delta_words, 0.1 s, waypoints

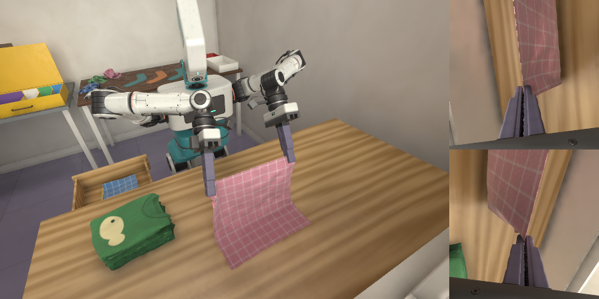R -66 450 423, 6 73 -68, 39 -64 -66, 2. L 183 446 547, 17 78 -60, -36 62 70, 2. Base. Camera 1450, -3 59 81, 100 6 0

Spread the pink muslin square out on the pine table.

R left 23 down 53 away 50 tipaway 5 tipleft 1 close 2 L left 22 down 54 away 49 tipaway 5 tipleft 1 close 2 B500500499
